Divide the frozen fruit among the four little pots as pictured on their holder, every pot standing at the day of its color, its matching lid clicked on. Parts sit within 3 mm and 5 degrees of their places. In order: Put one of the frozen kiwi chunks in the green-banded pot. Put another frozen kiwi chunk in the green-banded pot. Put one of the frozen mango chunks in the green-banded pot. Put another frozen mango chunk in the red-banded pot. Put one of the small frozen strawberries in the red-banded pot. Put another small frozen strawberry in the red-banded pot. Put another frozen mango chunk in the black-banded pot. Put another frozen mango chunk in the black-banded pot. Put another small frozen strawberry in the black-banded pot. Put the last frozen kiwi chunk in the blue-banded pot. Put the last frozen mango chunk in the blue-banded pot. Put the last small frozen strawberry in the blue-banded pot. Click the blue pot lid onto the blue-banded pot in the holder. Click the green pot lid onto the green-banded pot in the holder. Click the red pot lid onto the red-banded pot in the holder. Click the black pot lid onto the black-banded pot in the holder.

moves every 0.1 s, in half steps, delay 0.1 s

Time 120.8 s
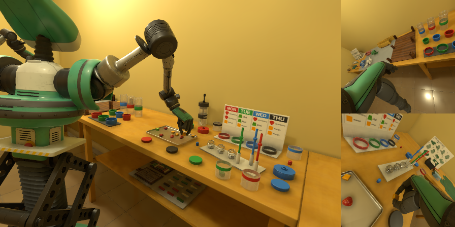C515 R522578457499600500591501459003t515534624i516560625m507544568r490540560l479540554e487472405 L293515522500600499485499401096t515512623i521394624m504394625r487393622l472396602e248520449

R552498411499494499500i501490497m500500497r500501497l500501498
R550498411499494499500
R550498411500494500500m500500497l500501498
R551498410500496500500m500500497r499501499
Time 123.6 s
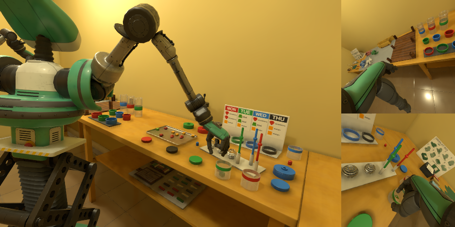C515 R547578416499600500594501467018t515524624i515570625m507543570r490540561l478540555e476466394 L293515522500600499486499401096t515512623i521394624m504394625r487393622l472396602e248520449

R460502596500506500500m499501504r500500504l501498503e520510514
R460502596500506500500m500500502r500500502l501499503e524516516
R460502596500506500500m500500502r500500502
R460502596500506500500
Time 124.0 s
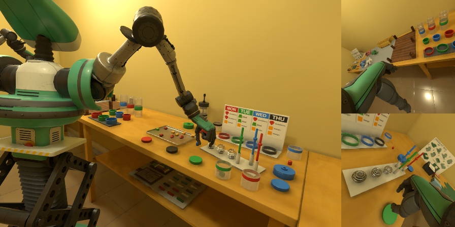C515 R538579437500600499593500463020t515522624i516571626m506543573r490540565l479539559e481469398 L293515522500600499485499401096t515512623i521394624m504394625r487393622l472396602e248520449

R459500598500506500500r500500501l500500501
R459500598501506501500
R460502596501506501500
R460502596501506499500
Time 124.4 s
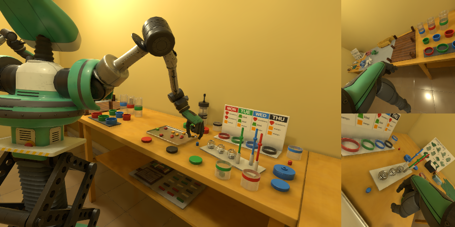C515 R531579456500600499591500459020t515522624i516571626m506543574r490540566l479539559e487473404 L293515522500600499486499401096t515512623i521394624m504394625r487393622l472396602e248520449

R462500598501506499500
R460500599501506501500
R460502596501506501500e545596542
R467500581e538606533
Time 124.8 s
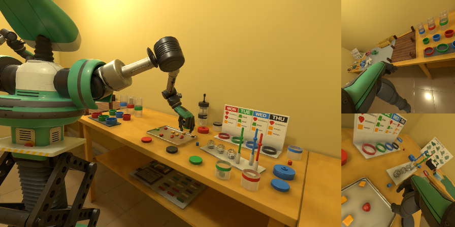C515 R521579480500600499589500454020t515522624i516571626m506543574r490540566l479539559e499492416 L293515522500600499486499401096t515512623i521394624m504394625r487393622l472396602e248520449

R476498561501504499500e521572533
R480500551501504499500e501512552
R477504557503504500500e487470572
R469514568501504501500
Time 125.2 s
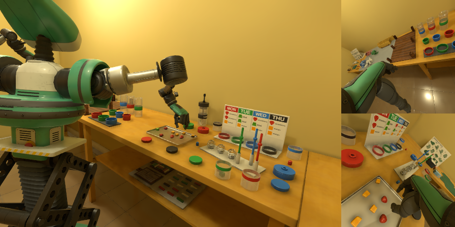C515 R517579492500600499587499450020t515522624i516571626m506543574r490540566l479539559e500498427 L293515522500600499485499401096t515512623i521394624m504394625r487393622l472396602e249520449

R469528565
R479542541
R492540517
R497522503
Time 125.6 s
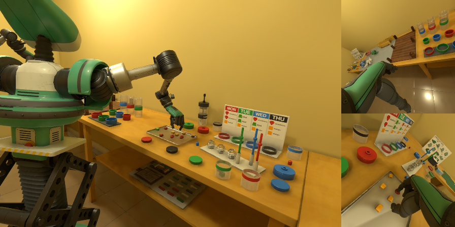C515 R512586501500600499586499449020t515522624i516571626m506543574r490540566l479539559e496495442 L293515523500600499485499401096t515512623i521394624m504394625r487393622l472396602e248520449

hold
hold
hold
hold
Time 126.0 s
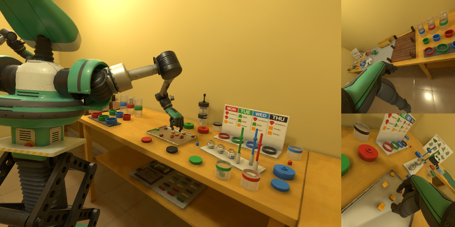C515 R512587501500600500586500449020t515522624i516571626m506543574r490540566l479539559e496495442 L293515522500600499486499401096t515512623i521394624m504394625r487393622l472396602e248520449

hold
R503500500
R504498499
R501498499
hold
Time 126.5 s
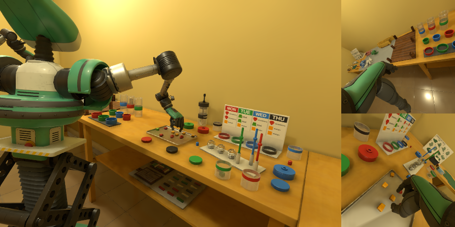C515 R512587501500600500586500449020t515522624i516571626m506543574r490540566l479539559e496495442 L293515522500600499485499401096t515512623i521394624m504394625r487393622l472396602e248520449

hold
R503512497500506500500
R506526494501510501500t500502501i499497500
R504534496t500504501i499495500
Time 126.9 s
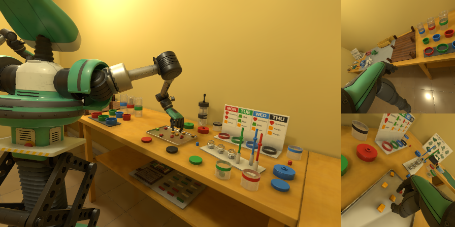C515 R513590501500600500584500446020t515522624i515571626m506543574r490540566l479539559e496496443 L293515522500600499486499401096t515512623i521394624m504394625r487393622l472396602e248520449

R500534497500502500500t500504500i500495500
R499520499t500506500i500494500
R500506500t500506500i501494500
Rt500505500i500494500
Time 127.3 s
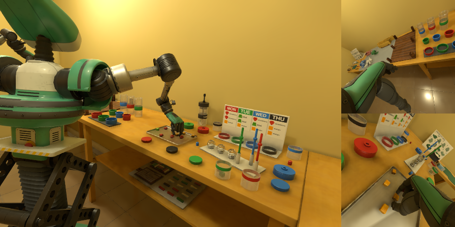C515 R513594500500600500584500445011t515529625i515565626m506543574r490540566l479539559e496498445 L293515522500600499485499401096t515512623i521394624m504394625r487393622l472396602e248520449

Rt500505500i501493500
Rt500505500i501494500
R500496500t500503500
R500474500t500505498i500494498
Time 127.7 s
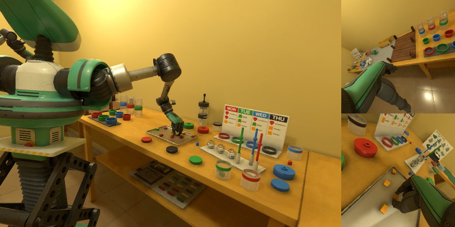C515 R513594500500600500584500445005t515532625i516561627m506543574r490540566l479539559e496497445 L293515522500600499485499401096t515512623i521394624m504394625r487393622l472396602e248520449

R503446494t501509497i501491497m500500497r500500497l500501498
R510430482t501513495i501488495l501500497e514490449
R518432467i502489496m500500497r500500497l501501497e518498434
R528454455t501513496i502488496m500500497r500500497l501501497e520514429
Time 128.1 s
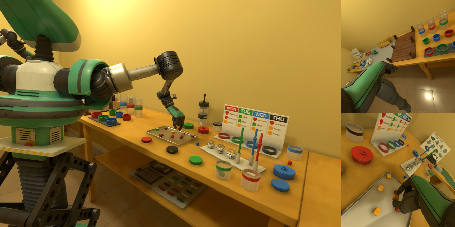C515 R515581497499600500584501445003t515533624i516559625m506544571r490540563l479539557e498495435 L293515522500600499485499401096t515512623i521394624m504394625r487393622l472396602e248520449

R531476446499502499500t502512497m500500497r500500497e523538421
R534486443m500500497r500500497l500500498e523566418
R530492451m500500497r500500497l500500498e513552431
R520498460e501508459
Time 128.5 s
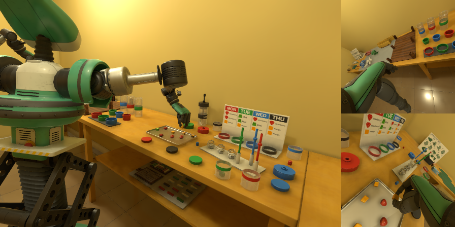C515 R521577486499600500583501445004t515533624i516559626m506544568r490540560l479540554e502506418 L293515522500600499485499401096t515512623i521394624m504394625r487393622l472396602e248520449

R517500463m500500497r500501497l500501498e493464476
R520498463
R521500462m500500497l500501498
R528498449
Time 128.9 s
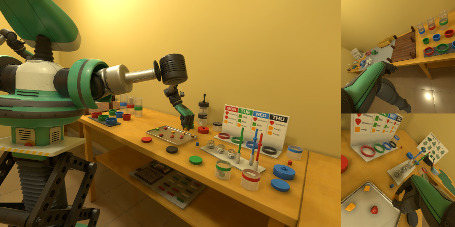C515 R525578478500600500584500445004t515533624i516559626m506544565r490541557l479541552e500496414 L293515522500600499486499401096t515512623i521394624m504394625r487393622l472396602e248520449

R541498425m500501498r499501499l500501499
R551498407
R554498401
R554498401499500501500
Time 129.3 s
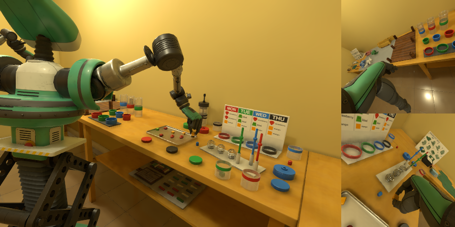C515 R535578460500600500584500445004t515533624i516559626m506545563r490542556l478542551e493482406 L293515522500600499485499401096t515512623i521394624m504394625r487393622l472396602e248520449

R552498402
R552498402
R552498402
R554498404
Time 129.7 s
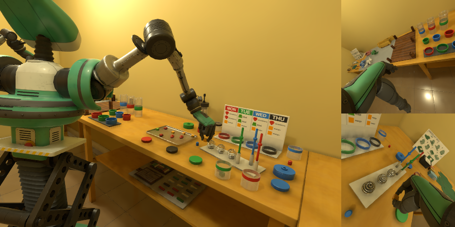C515 R547578439499600500584501445004t515533624i516559626m506545563r490542556l478542551e487475399 L293515522500600499485499401096t515512623i521394624m504394625r487393622l472396602e248520449

R554498404
R552498405
R552498405500498500500
R554498404
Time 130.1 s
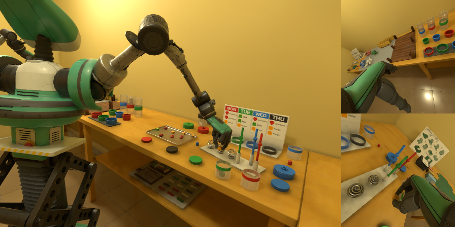C515 R558578418498600500584501446004t515533624i516559626m506545563r490542556l478542551e484473394 L293515522500600499485499401096t515512623i521394624m504394625r487393622l472396602e248520449

R552498402
R551500404
R551500407
R545500418
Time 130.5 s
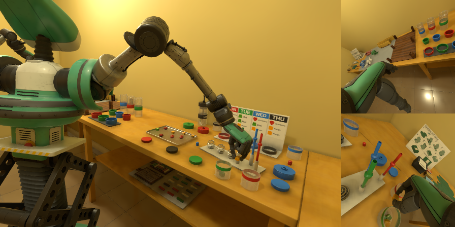C515 R568578399498600500584502446004t515533624i516559626m506545563r490542556l478542551e484475391 L293515522500600499485499401096t515512623i521394624m504394625r487393622l472396602e248520449

R534504438
R520504463
R508502486
R501500499
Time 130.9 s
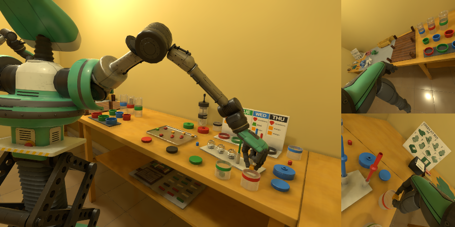C515 R574579388498600500584501446004t515533624i516559626m506545563r490542556l478542551e485480388 L293515522500600499485499401096t515512623i521394624m504394625r487393622l472396602e248520449

hold
hold
R497508494
R494516489t502509497i501491497r500501499
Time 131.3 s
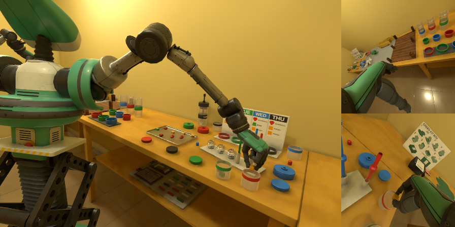C515 R574579387499600500584501446004t515533624i516559626m506545563r490542556l478542551e486480388 L293515522500600499485499401096t515512623i521394624m504394625r487393622l472396602e248520449

R492520489499500499500t501503499i501497499r500501500
R493516490t500499500i500501500r500499500
R497510494t500499500i500501500r500499500
Rt500498500i500502500
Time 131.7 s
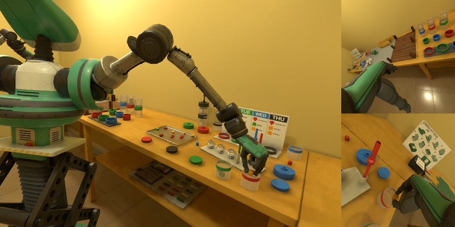C515 R573583385499600499584500446006t515532624i516561626m506545563r490542556l478542551e486480389 L293515522500600499485499401096t515512623i521394624m504394625r487393622l472396602e248520449

Rt500498500i500502500
R499496501t500498500
R492482511t500493500i499508500m500500502r500500503l500499501
R483472525t500493500i499509500m500499506r500499504l500499503
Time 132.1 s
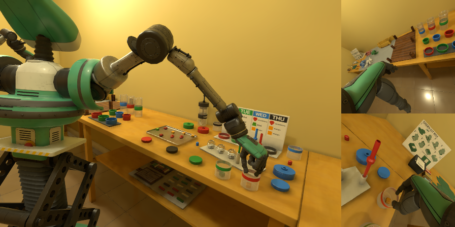C515 R572581386499600499584500446011t515528624i516564626m506545563r490541557l478542551e485479389 L293515522500600499485499401096t515512623i521394624m504394625r487393622l472396602e248520449

R466480554t500494500m500499505r500501505l500499503
R450492578m500497505r500499506l501498506
R445500589m500499504l501499503e487474518
R443502590m500499504l500500503e492482514
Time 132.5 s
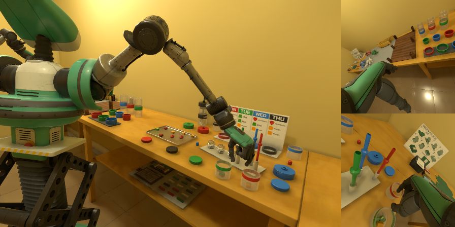C515 R563579401500600499584500446019t515523624i515571626m506542570r490540564l478539557e483473393 L293515522500600499486499401096t515512623i521394624m504394625r487393622l472396602e248520449

R443502588r500500502l500500502
R443500588501502501500m500500502r500500502
R445502589m500501502
R445502589l501500501
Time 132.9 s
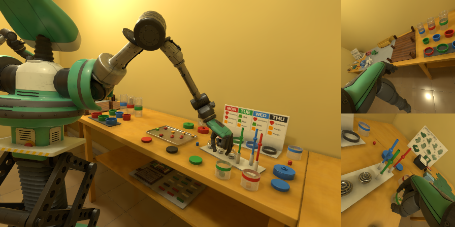C515 R551579420500600499584500445020t515522624i515572626m506543573r490540566l478539559e482470396 L293515522500600499486499401096t515512623i521394624m504394625r487393622l472396602e248520449

R443502588500500500500
R443502588
R443502588e520516517
R445502589e524524516
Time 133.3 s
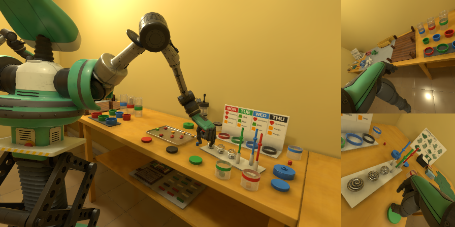C515 R540579437500600499584499445020t515522624i515572626m506543574r490540566l479539559e484471400 L293515522500600499486499401096t515512623i521394624m504394625r487393622l472396602e248520449

R445500589
R443502588
R445502589
R445502589501502501500
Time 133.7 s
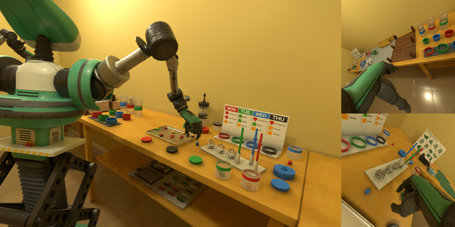C515 R528579457500600499584499445020t515522624i515572626m506543574r490540566l479539559e490476405 L293515522500600499485499401096t515512623i521394624m504394625r487393622l472396602e248520449

R445502589
R445502586
R453500572
R465500558
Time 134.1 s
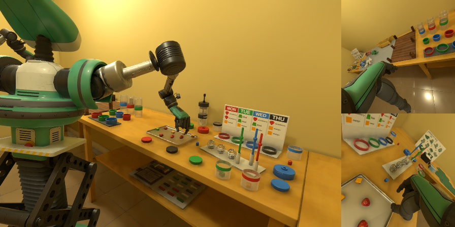C515 R515579477500600499583500444020t515522624i515572626m506543574r490540566l479539559e499493416 L293515522500600499486499401096t515512623i521394624m504394625r487393622l472396602e248520449

R469500551
R470502549e507528541
R467512552e493484564
R463522554
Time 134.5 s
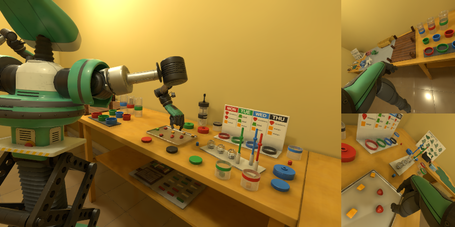C515 R509580487500600499583499444020t515522624i515572626m506543574r490540566l479539559e501499426 L293515522500600499485499401096t515512623i521394624m504394625r487393622l472396602e248520449

R470536541
R483542523
R496530507
R500512500
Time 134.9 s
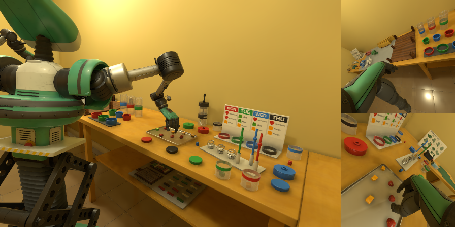C515 R505588493500600499583499444020t515522624i515572626m506543574r490540566l479539559e498496437 L293515523500600499485499401096t515512623i521394624m504394625r487393622l472396602e248520449

hold
hold
R504512496
R508524494501498501500t500503500i500495500
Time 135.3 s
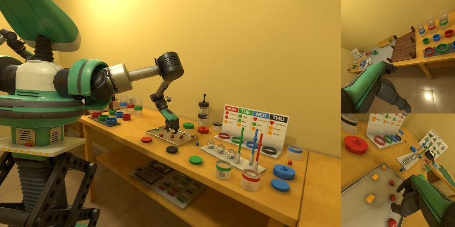C515 R505589493500600499583500444020t515522624i515572626m506543574r490540566l479539559e498497437 L293515522500600499486499401096t515512623i521394624m504394625r487393622l472396602e248520449

R507530496t500505500i500493500
R501528499t500505500i500493500
R499518499t500505500i500492499
Rt500504500i501493500
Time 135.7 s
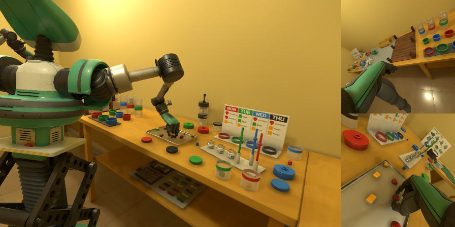C515 R506594492500600500583500444011t515527624i515565626m506543574r490540566l479539559e498498439 L293515522500600499486499401096t515512623i521394624m504394625r487393622l472396602e248520449

Rt500504500i501493500
Rt500502499i500497499
Rt501506498i501494497m500500499r500500499l500500499
Rt501511497i502490496m500500497r500500497l500500497
